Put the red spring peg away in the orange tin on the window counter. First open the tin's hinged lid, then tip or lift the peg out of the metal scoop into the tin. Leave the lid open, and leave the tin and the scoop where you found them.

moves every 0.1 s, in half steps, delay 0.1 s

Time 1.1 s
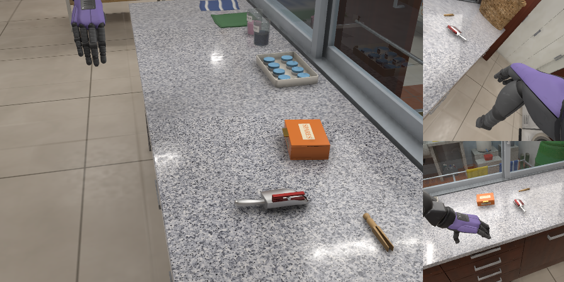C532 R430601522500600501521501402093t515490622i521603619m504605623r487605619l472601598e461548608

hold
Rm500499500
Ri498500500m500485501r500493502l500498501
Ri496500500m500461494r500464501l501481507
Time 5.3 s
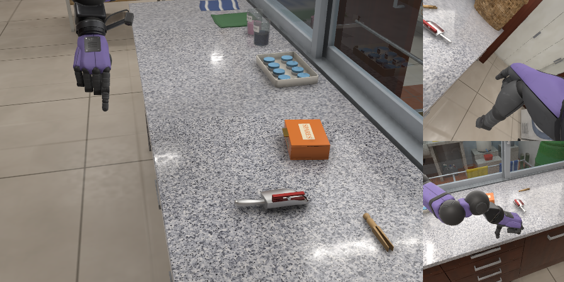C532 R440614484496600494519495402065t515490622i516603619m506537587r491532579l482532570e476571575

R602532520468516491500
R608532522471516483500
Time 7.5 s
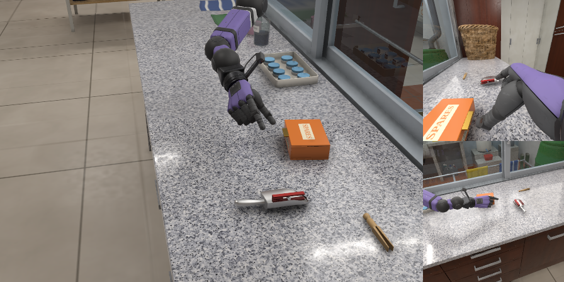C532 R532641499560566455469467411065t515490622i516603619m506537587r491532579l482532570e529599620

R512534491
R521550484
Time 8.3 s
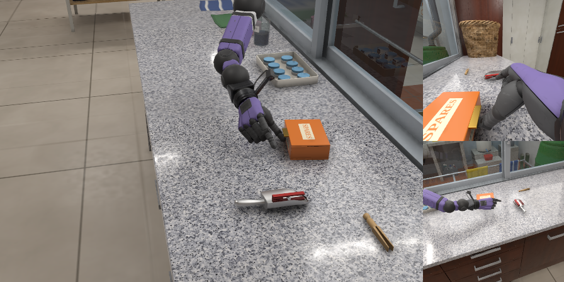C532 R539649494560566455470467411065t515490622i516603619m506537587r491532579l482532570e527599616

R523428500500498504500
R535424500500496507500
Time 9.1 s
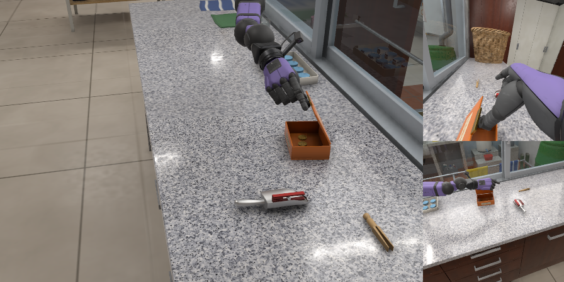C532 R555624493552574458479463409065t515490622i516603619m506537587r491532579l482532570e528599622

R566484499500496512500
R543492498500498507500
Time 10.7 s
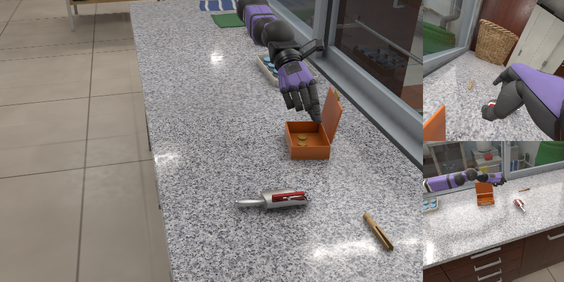C532 R554626474528588462495462408028t515515622i515579623m506537587r491532579l482532570e529597601

R462546438515490525500t500504500i500490500
R464544439515490525500t500506500i500492500
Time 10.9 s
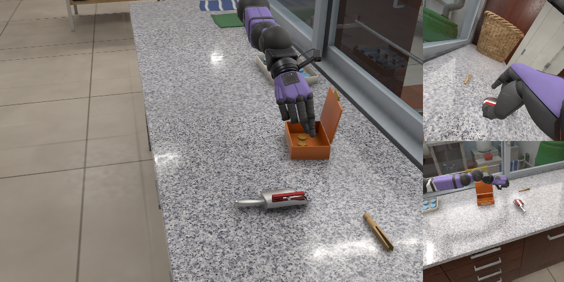C532 R550631467521592468502467406021t515517622i515570623m506537587r491532579l482532570e528595592

R463542441516490524500t500507500
R466540443517490522500t500507500
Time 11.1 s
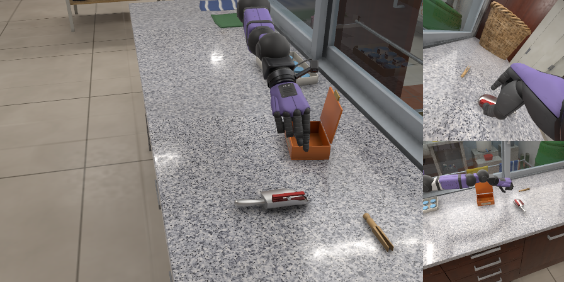C532 R547636462514595473508472404016t515521622i515566623m506537587r491532579l482532570e528593584

R467540446521488519500t500510500
R471534451520488517500t500502499i500496499m500499499r500499498l500500499
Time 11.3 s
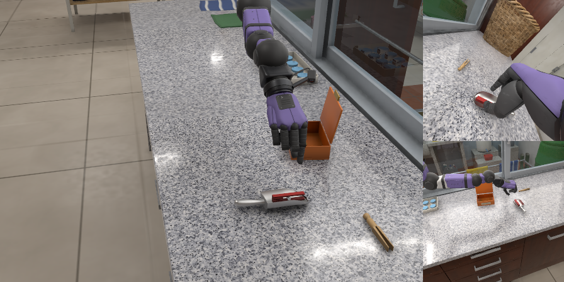C532 R544639458510597478512477403012t515524622i515565623m506537587r491532579l482532570e528591580

R476528458520490514500t500503500i500499500m500499500r500500499l500501500
R485522470517494510500t500502499i500498500
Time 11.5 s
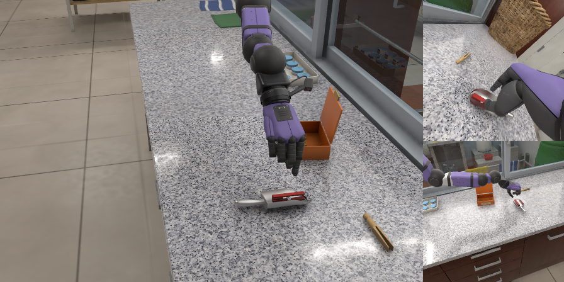C532 R540643452504599488518487403008t515527622i516562622m506536586r491531578l482532570e526584567

R489514480512496507500t500504499i500499500m500499498r500500498l501500499
Rm500499497r500499496l501499498
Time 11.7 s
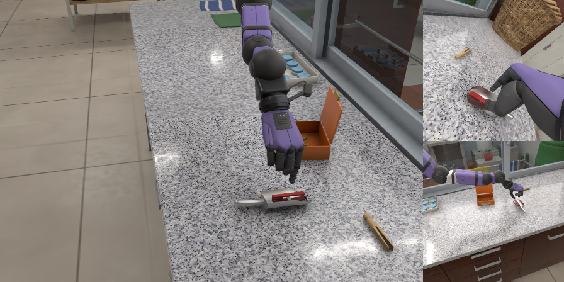C532 R539644450502600492520492402005t515529622i516563622m506536586r491532578l482532570e526580562

Rt500502500i500502500m500501500r500499500l500500501
Rt500501501m500501502r500500501
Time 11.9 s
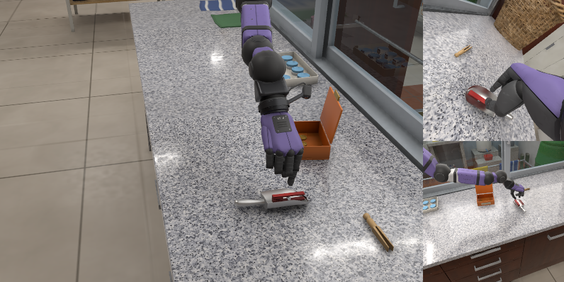C532 R539645450501600493520493402003t515530621i516562622m507535584r491531576l482532568e526580561

hold
hold
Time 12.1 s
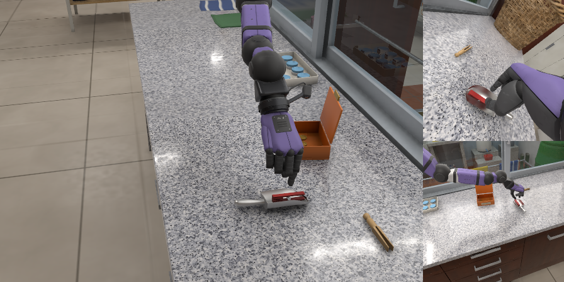C532 R539645450501600493520493402004t515531622i516564622m507536586r491531578l482532570e526580561

Ri500499500
R501512498
R504532498
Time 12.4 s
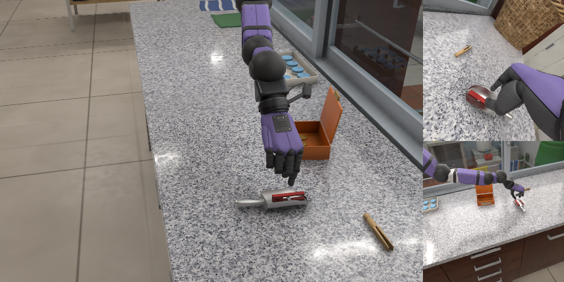C532 R539645450501600493520493402004t515531622i516564622m507536587r491531578l482532570e526580561

R504544498i500501500
R503542499
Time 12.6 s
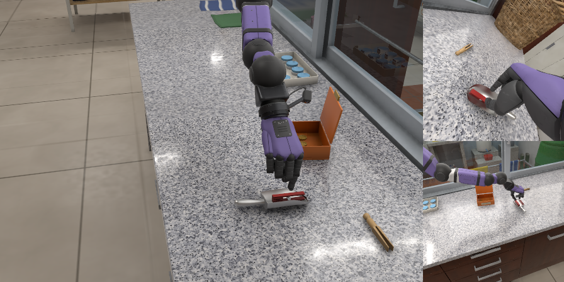C532 R539650450501600493520493402004t515531622i516563622m507536587r491531578l482532570e526578559

R501536498
R502530497i500499500
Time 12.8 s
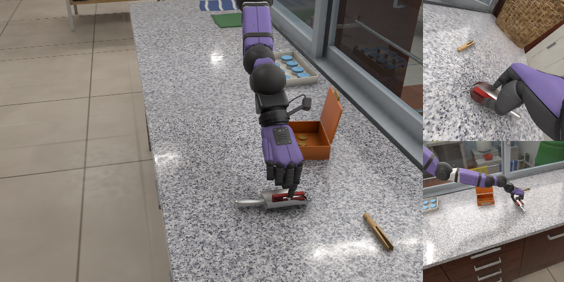C532 R539654449501600493520493402005t515531622i516564622m507536587r491531578l482532570e526577558

R501522498
hold
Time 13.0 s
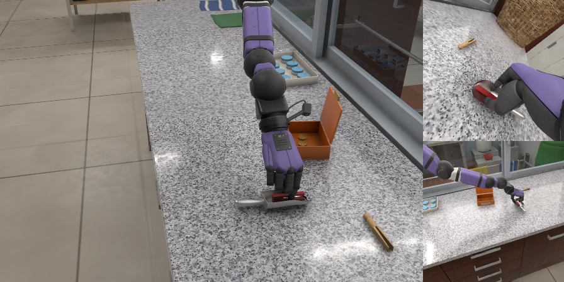C532 R540656449501600493520493402004t515531622i516563622m507536587r491531578l482532570e526576556

Rt500501500i499504501
Rt500502499i499503500m500499498r500499498l501500499
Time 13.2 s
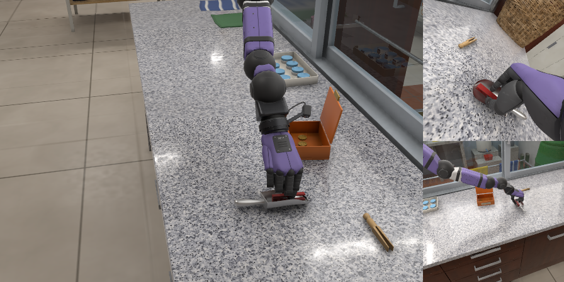C532 R540656449501600493520493402003t515532622i516562622m507536587r491531578l482532570e526576556

R500502500m500499496r500499496l501500498
Ri500501500l501499497
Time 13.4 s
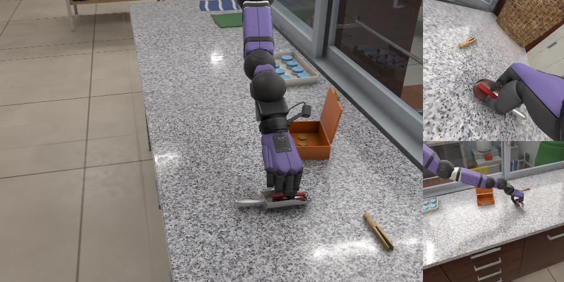C532 R540657449501600493520493402001t515534621i515564622m507536585r491531577l482532569e526576556

Rm500499497
Rt500503500i500499500m500499498r500500497
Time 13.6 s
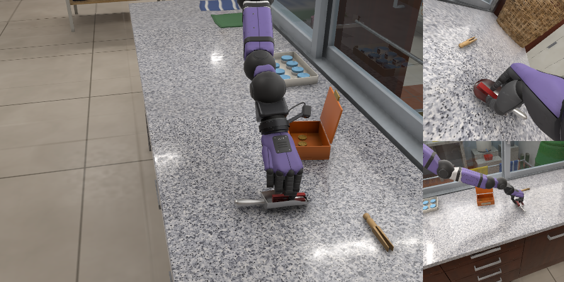C532 R539657449501600493520493402001t515534621i516564622m507535583r492530575l482531567e526575556

Rt501508498i501494499m500499497r500499496l501500498
Rt502513496i502488498m500498496r500499496l501500496
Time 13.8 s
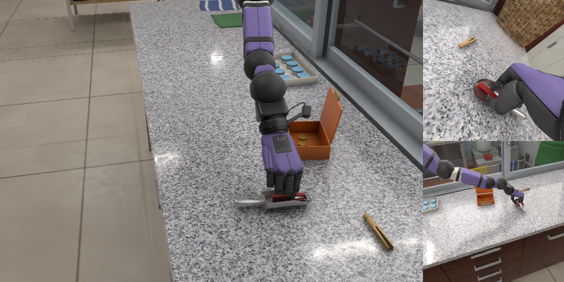C532 R539657449501600493520493402000t515535621i516564622m507535582r492530575l482531567e526575556

Rt501511496m500499496r500499496l502500496
R500496500m500499496r500499496l502500496
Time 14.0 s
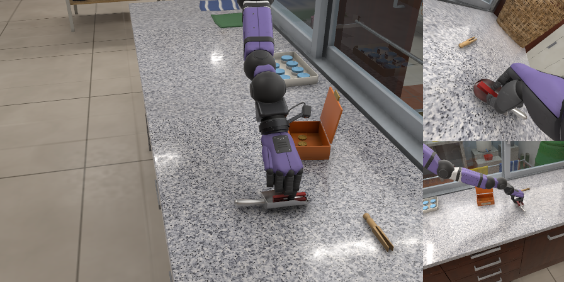C532 R539657449501600493520493402000t516539620i516561622m507533579r492530572l483531563e526575556

R500478500t501513496i502487496m500499496r500499496l501500496
R501458503498500499500t501515495m500499496r500499496l501500496
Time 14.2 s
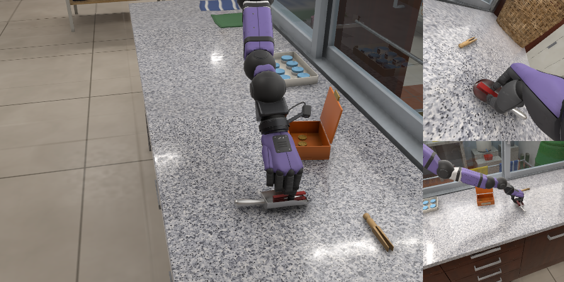C532 R540655449501600493520493402000t515538620i517560622m507533577r492529570l483531561e526576557

R505444512498498499500t502515495m500499496r500499496l500500497
R511446529498494499500m500499496r500500496l500500498
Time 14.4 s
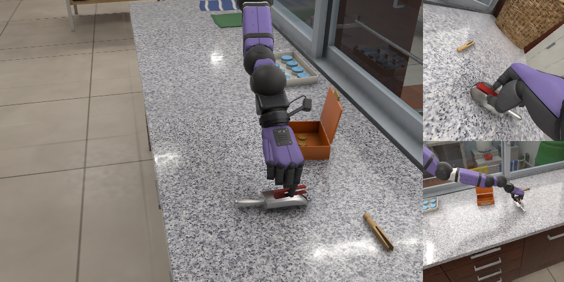C532 R540649450502600492521492402000t515539621i517560622m507533575r492528568l483531559e526579560

R523456560496488500500
R533470589495484501500i502486496m500500497r500500497
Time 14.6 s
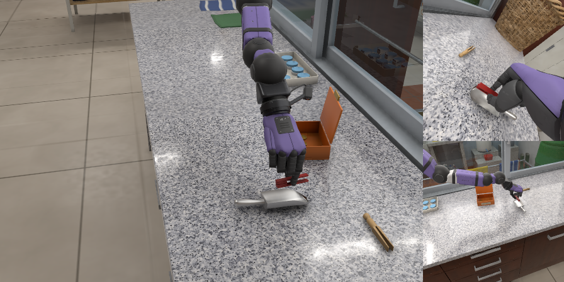C532 R542644454502600491524490403000t515540621i517561622m507532572r492528566l483531557e526584567

R541482608495480501500
R544484607496478502500
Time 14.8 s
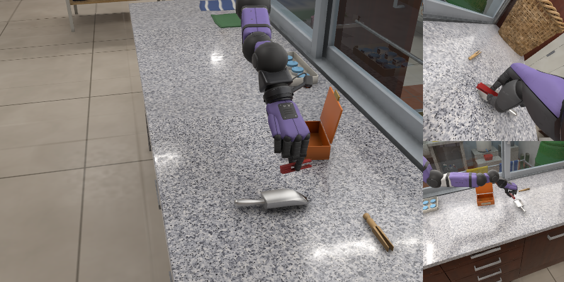C532 R545643463502599489528489405000t515540621i517561622m507532571r492528565l483531557e527588573

R541490608498478503500
R543496609498478503500
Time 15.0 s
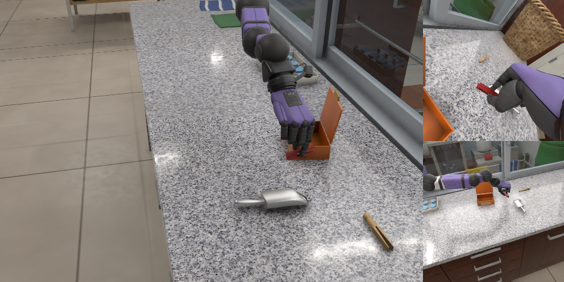C532 R550641476501599488537488408000t515540621i517561622m507532571r492528565l483531557e527594588

R544504607498478503500
R542508602500478504500
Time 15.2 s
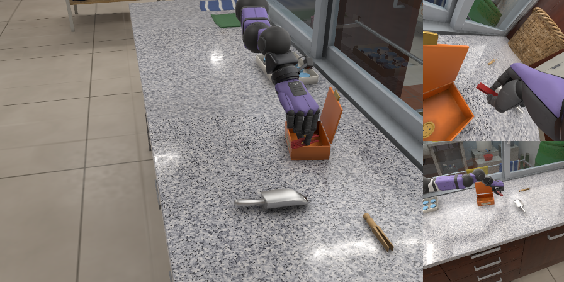C532 R554641487501599486544487411000t515540621i517561622m507532571r492528565l483531557e528597597

R534510580500482504500
R522510557499488502500t504514494i501487496m500500499r500501498l501500500
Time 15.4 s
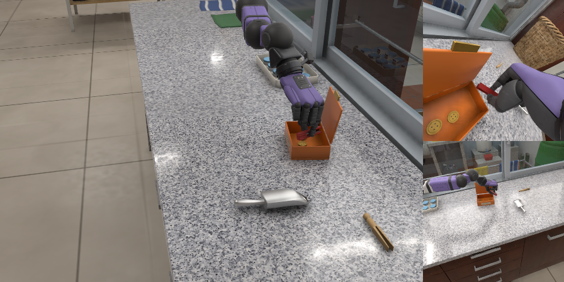C532 R557642496500599486550488414000t515540621i517561622m507532571r492528565l483531557e528598605

R512506528
hold
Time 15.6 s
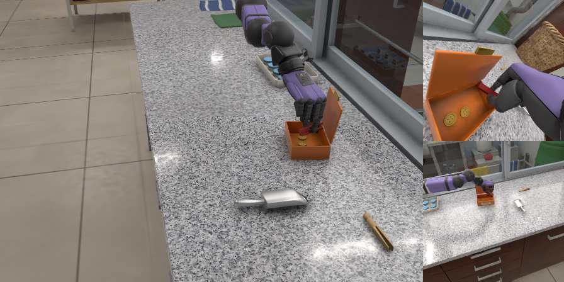C532 R558642499500599486552488416000t515540621i517561622m507532570r492528565l483531557e528598607

R501500498500498500500
R500500500
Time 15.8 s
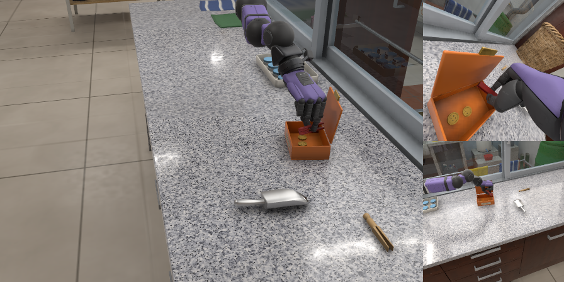C532 R559642499500599486552488416000t516539621i516560622m507532570r492529564l483531557e528598608

hold
hold
